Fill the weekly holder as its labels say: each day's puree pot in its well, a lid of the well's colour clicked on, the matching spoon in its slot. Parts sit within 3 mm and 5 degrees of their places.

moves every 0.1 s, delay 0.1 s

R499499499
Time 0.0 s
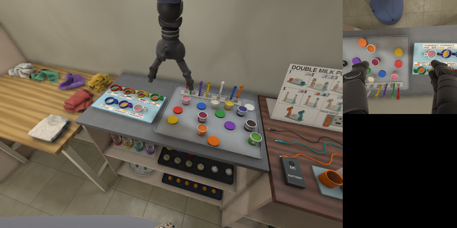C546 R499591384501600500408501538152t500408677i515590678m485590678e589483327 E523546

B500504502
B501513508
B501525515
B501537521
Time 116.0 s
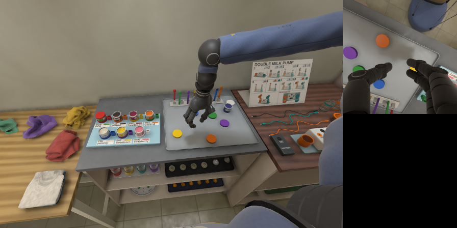C546 R531646376499600499412499453034t500470676i515526678m485527678e633528362 E485546

R501498498t500504500i500496500
R500498498500500500500t500504500i500496500m500496500 B500500500
R498499499t500504500i500496500m500496500
Rt500504500i500496500
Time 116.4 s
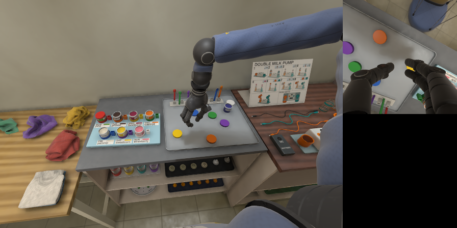C546 R528645376499600499413498451025t500475676i515521678m485523677e630528364 E485546

Rt500504500i500496500m500496500
Rt500504500i500496500
Rt500504500i500496500m500496500
Rt500504500i500496500m500496500
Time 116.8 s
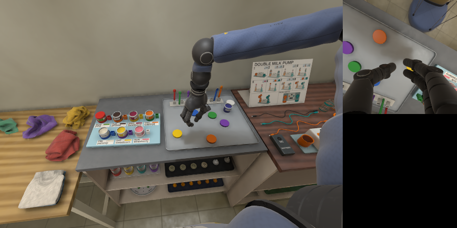C546 R528646376499600498413499451016t500480676i515516678m485519678e630528364 E485546

Rt500504500i500496500
Rt500504500i500496500m500496500
Rt500504500i500496500m500496500
Rt500504500i500496500
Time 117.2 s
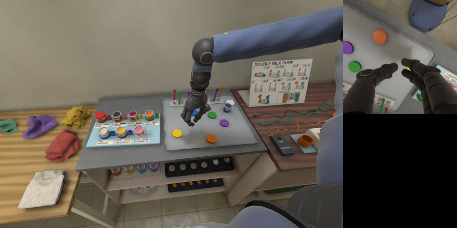C546 R528646376499600499413499451006t500484676i515512678m485515678e630528364 E485546

Rt500504500i500496500m500496500
Rt500504500m500496500
Rt500504500m500496500
Rm500496500
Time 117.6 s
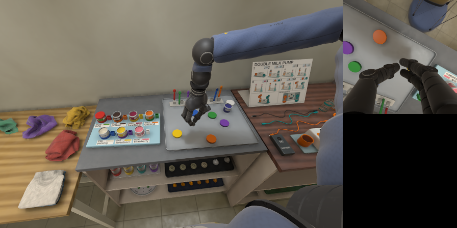C546 R528646376499600499413499451000t500489676i515507678m485511678e630528364 E485546

Rt500502499i500498499m500499499
Rt500503499i500496499m500498499
hold
R500499499i500497499m500499500
R506499497500501500500t500495500i500505500m500506501e508496494
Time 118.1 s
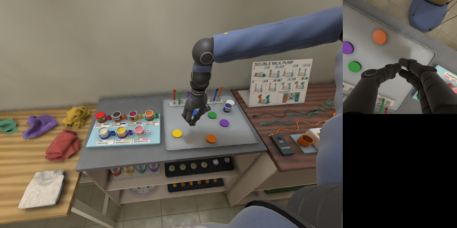C546 R528646376499600499413499451000t500492676i515506678m485507677e630528364 E485546

R514499495500503500500t500478502i500520502m500516502e512489489
R524498493501505500500t500464501i500536501m500533501e523493482
R532498491501506500500t500471500i500529500m500527500e533503476
R538502489500507500500t500480499i500522499m500523499e541510471
